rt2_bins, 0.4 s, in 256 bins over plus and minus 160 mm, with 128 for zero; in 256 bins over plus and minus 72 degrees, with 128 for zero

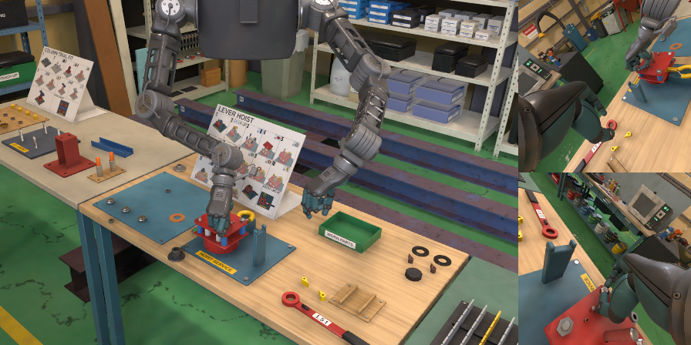R 564 -83 84, 0 0 -100, 96 -27 0, 4, tips 19 34 106, 18 61 109, 7 45 64, -10 42 56. L 668 166 215, -1 0 -100, -32 95 1, 17, tips 15 -25 125, 15 -70 125, 6 -43 74, -10 -40 66. Base. Camera 1833 -68 947, -88 6 -46, 6 100 2

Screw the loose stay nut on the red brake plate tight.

0 128 128 128 128 128 129 255 127 123 131 127 132 131 128 128 127 128 129 127 128 128 128 128 128 128 211 128 128 128 128 128 128 128 128 128 128 128 128 128 128 128
